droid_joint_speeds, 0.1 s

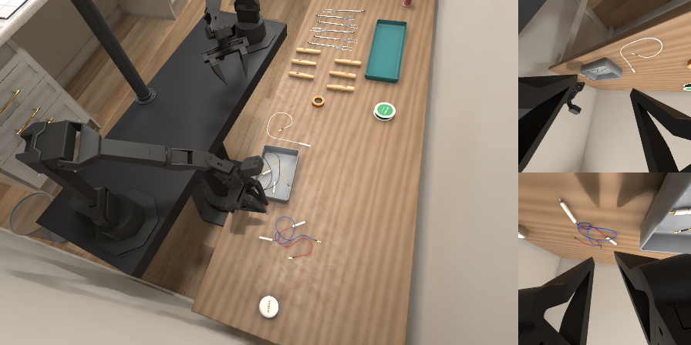R joints 37 7 121 -72 32 74, 476 -279 83, 76 -5 -65, -22 92 -33, 26. L joints 80 -5 118 -54 36 74, 228 60 166, 57 -52 -64, 68 74 0, 66. Camera 653 -506 818, -28 38 -88, 90 42 -11

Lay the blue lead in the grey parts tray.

[-0.41, -0.12, 0.45, -1.49, -0.40, 2.03, 0.61, 0.00, 0.00, 0.00, 0.00, 0.00, 0.00, 0.00]
